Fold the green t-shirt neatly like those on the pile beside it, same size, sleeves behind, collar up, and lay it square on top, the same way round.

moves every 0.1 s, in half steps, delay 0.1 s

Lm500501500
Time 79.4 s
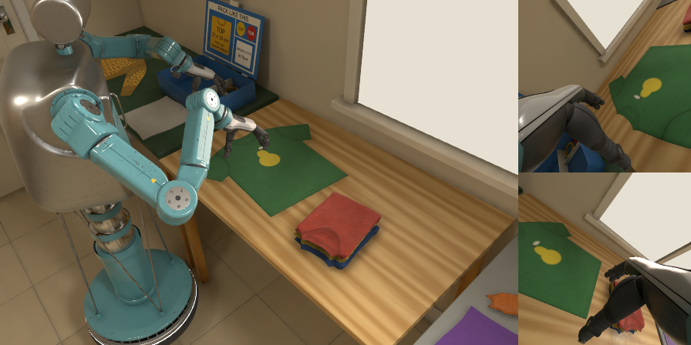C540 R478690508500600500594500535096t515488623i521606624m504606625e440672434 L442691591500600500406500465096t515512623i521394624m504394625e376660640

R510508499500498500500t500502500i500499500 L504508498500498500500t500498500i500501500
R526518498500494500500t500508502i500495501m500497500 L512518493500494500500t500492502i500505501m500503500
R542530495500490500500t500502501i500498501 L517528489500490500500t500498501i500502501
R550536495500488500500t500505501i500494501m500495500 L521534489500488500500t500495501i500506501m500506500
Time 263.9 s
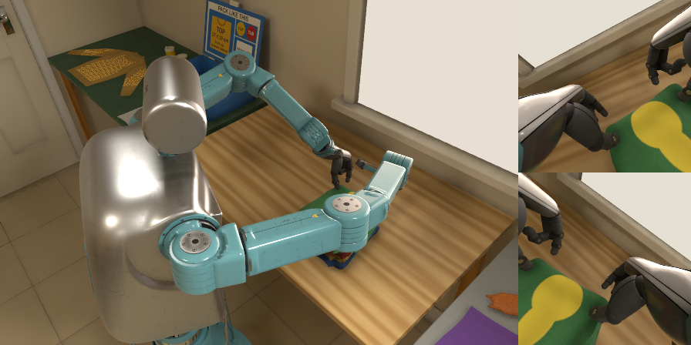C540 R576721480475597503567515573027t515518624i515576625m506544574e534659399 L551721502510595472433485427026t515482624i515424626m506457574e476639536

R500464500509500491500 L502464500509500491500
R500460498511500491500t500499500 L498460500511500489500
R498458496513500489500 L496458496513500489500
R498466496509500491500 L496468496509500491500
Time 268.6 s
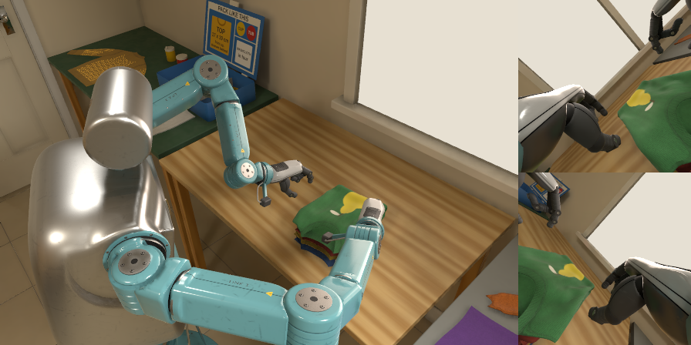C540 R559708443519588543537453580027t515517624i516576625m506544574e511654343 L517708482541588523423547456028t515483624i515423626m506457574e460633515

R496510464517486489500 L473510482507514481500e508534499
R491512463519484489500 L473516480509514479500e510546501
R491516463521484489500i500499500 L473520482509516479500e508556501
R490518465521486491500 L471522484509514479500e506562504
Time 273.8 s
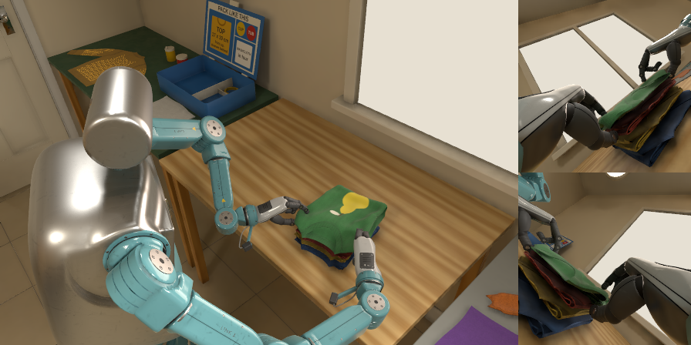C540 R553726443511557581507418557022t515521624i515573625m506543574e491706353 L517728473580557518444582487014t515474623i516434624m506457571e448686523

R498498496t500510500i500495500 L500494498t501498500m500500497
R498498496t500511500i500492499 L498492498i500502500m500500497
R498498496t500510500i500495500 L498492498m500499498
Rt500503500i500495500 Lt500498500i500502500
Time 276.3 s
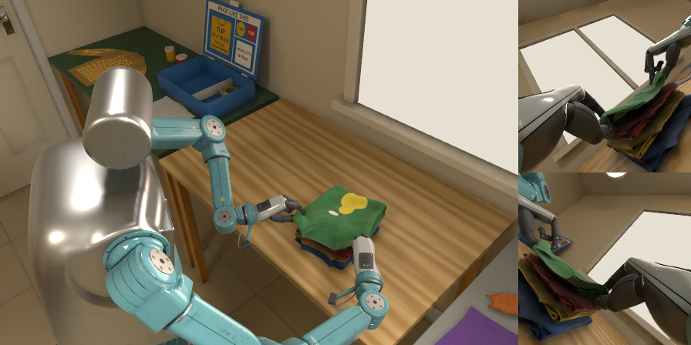C540 R553725442511557581507418557000t516536626i517553626m506544566e490706352 L516726472580557518444582487000t516462623i517444624m506455563e448685523

Rm500501498 Li500503499
Rm500501498
Lt500497499i500504499
hold
R500498500500500502500 L500498500t500496499
R502498500502500504500 L500492500498500496500i501504498
R502496500504500504500 L500488500496500494500t500495499i501505498
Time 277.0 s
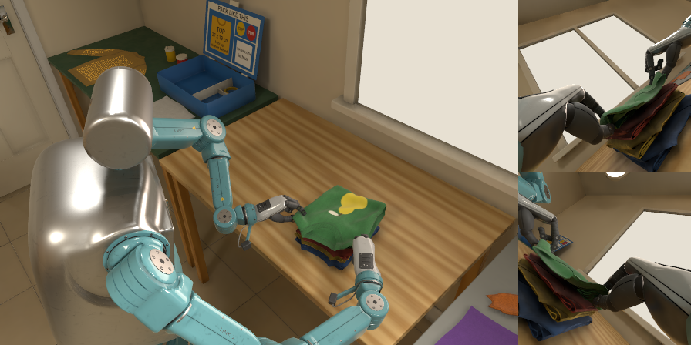C540 R553725442511557581508418557000t516536626i517553626m506545563e490706352 L516726472580557518444582487000t516462623i516445624m506455563e448685523

R502494502504500506500 L500486502493500492500
R502494502504500506500 L502482502491500493500
R502492502506500506500 L504482502491500491500t500495499e488510505
R500494502507500508500 L504482502491500491500i501506498e486514505
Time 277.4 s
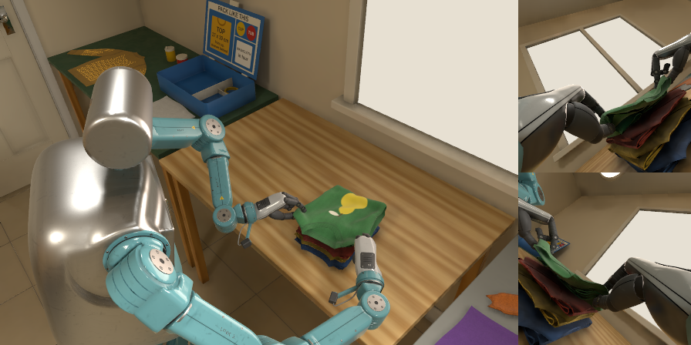C540 R553724442508555583511417554000t516536626i517553626m506545563e491706353 L516723473583554515448584483000t516462623i517445624m506455563e447685524

R500496504507500510500 L504486502491500489500
R500496504509500507500 L506486500491500489500t500495498
R498494504509500507500 L510488497491500489500i501507498
R496496504507500508500 L514490495489500489500
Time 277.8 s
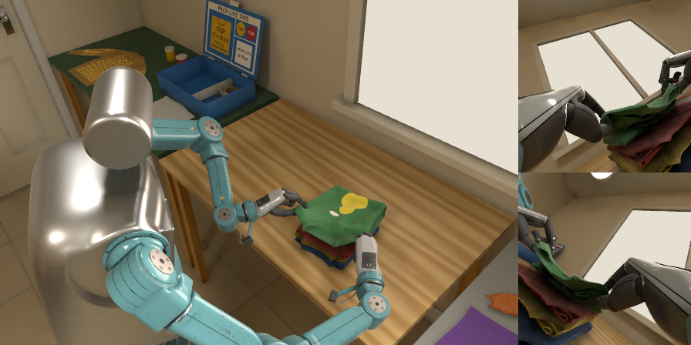C540 R553723443506551586515415550000t516536626i517553626m506545563e490707354 L518719473587549512455586478000t516461623i517444624m506455563e445687525

R496498506507500508500e491510517 L517492491489500489500
R497498508507500508500 L519496487491500489500
R495500508507500508500 L519498487491500491500
R493500509506500506500 L517500489493500492500
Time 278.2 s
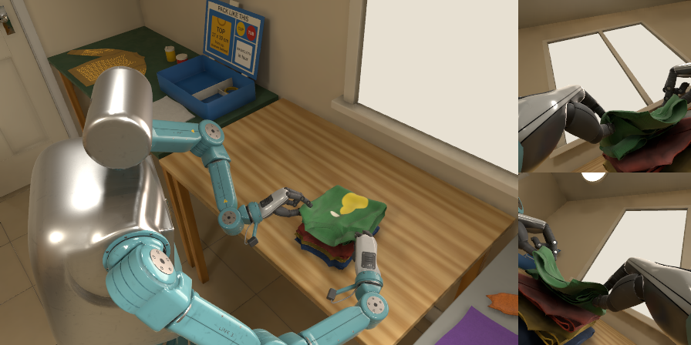C540 R552722445503547588520413545000t516536626i517553626m506545563e489709357 L521717471590542509462588472000t516462623i517445624m506455563e446689522

R492502507504500504500 L515502487496500494500
R494502506502500502500 L515502489496500496500
R494500506502500502500 L513502489
R496500506 L509502491498500498500
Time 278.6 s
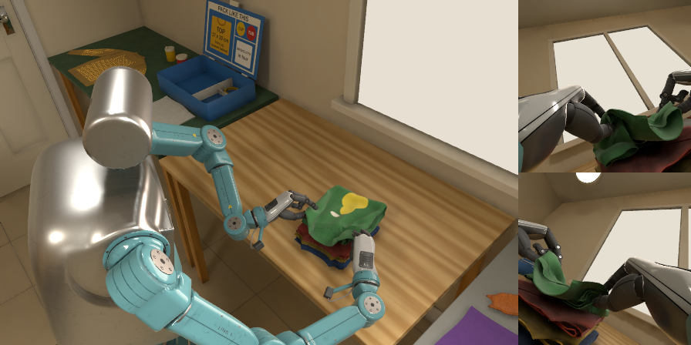C540 R551722446501544590523413543000t516536626i517553626m506545563e488710358 L525717468592538507466588468000t516462623i517445624m506455563e448691518

L506502496
hold
hold
hold
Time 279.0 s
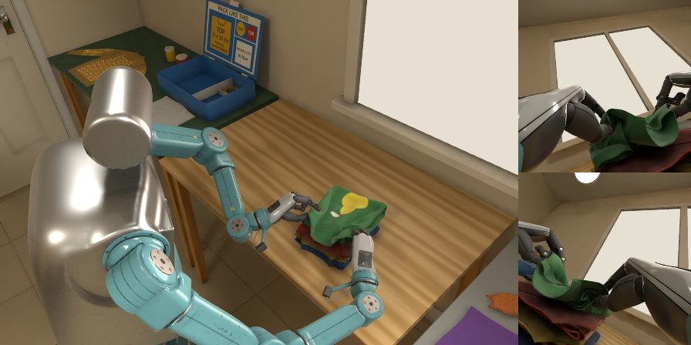C540 R550722447501543590524412542000t516536626i517553626m506545563e487710358 L526718467592538507466588467000t516462623i517445624m506455563e448692516

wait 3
R500502500502500504500 L500502500
R500504498504500506500 L502504500498500498500
R500506498506500506500 L504506498
R502508498506500506500 L504508498498500496500
R502510500504500506500e495506518 L502510498e505502492
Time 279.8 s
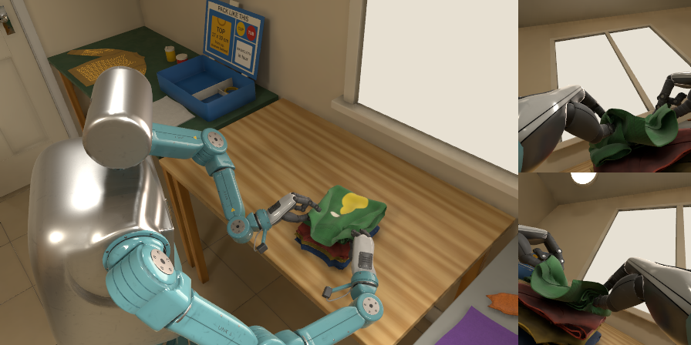C540 R550722447500541591526412540000t516536626i517553626m506545563e487710359 L527718467593537506467588466000t516462623i517445624m506455563e448693516

R502510500504500506500e495506518 L502512500498500498500
R500510498504500506500e497504514 L502510498
R502510498504500506500e501500512 L502512498
R502510498e503500510 L500510498
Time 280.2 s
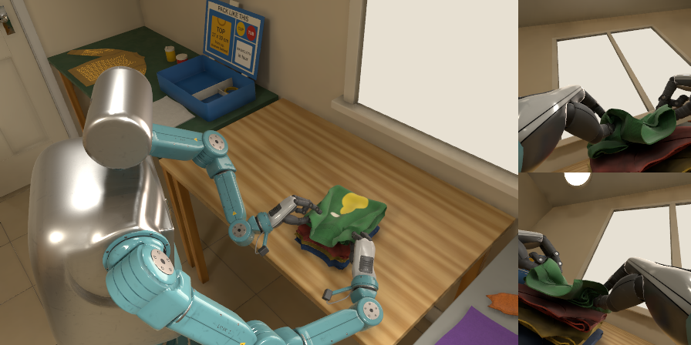C540 R551724446498537593530412536000t516536626i517553626m506545563e486711363 L527721466593535506469588465000t516462623i517445624m506455563e449694514

R502508500502500502500e503500508 L500510500
hold
hold
hold
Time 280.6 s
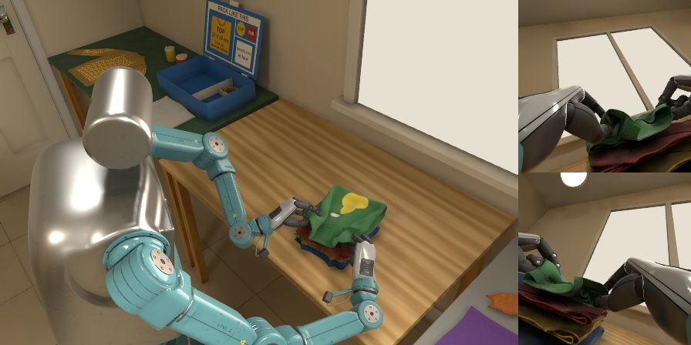C540 R551726446497536593531412535000t516536626i517553626m506545563e487711364 L527722466593535506469588465000t516462623i517445624m506455563e449694513

hold
R500498500 L500498500
R500494500t500513496i500490497m500500503 L500494500t500495499i500505498
R500490500t500503498i499501499m500498507 L500492502t500498499i500502499m500500502
R500490500t499504498m500500508 L500492502t500503501i500497501m500503504
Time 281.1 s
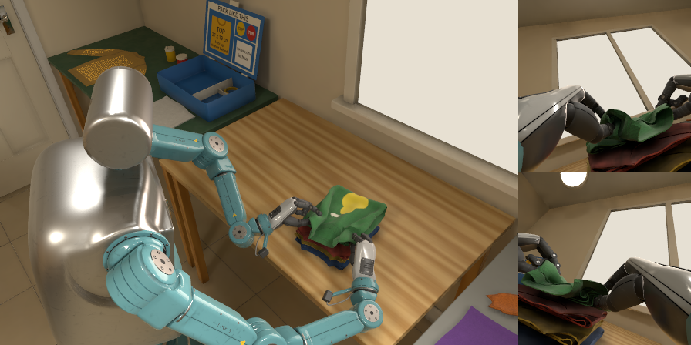C540 R551725446497536593532412535000t515536626i516553626m506545564e487711364 L527722466593535506469588465000t515462623i516445624m506455563e449694514

R500490500t500499498i499507499m500500506 L500490500t500512501i499488501m500501509
R500488500t500505499i500503499m500500506 L500488498t500508501i499493501m500500508
R500488498t500499498i499509497 L500488498t500511501i499490500m500499506
R498490496t501501499i500505497m500500502 L498490498t500503500i500498500
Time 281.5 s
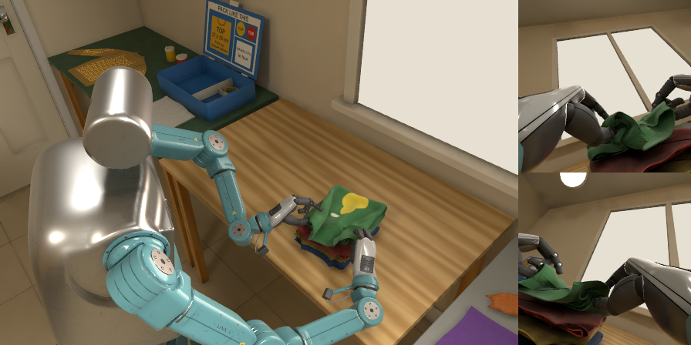C540 R551722446497536593532412535000t515536625i516558626m506544573e486711363 L527719466593536506469588465008t515470624i516436625m506457572e449693514

R496492494t500493499i499510497 L496490496t500507500i500493500m500500502
R495492492i499505500 L491490493t500502500i500498500
R493492486t500489500i499508502 L487492489t500508500i500493500
R489494481t500487501i500510503 L485496487t500511500i500489500
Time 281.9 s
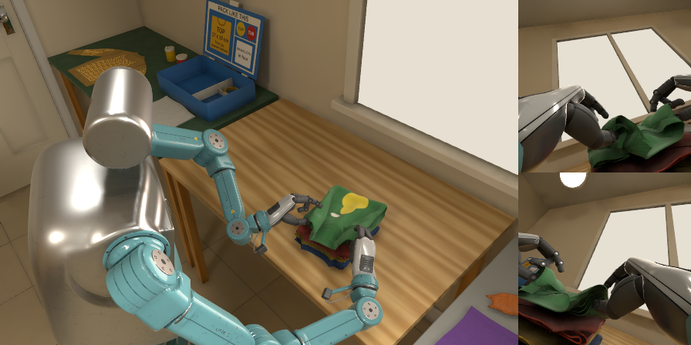C540 R550720444497536593532412535012t515529624i515567624m506544574e485712360 L525717465593535506469588465017t515476624i516431625m506457574e449693515

R482498477t500484501i500513502 L481498481t500511500
R480500475 L475498480
R482500469 L470500478
R482498465 L468500476e485524493
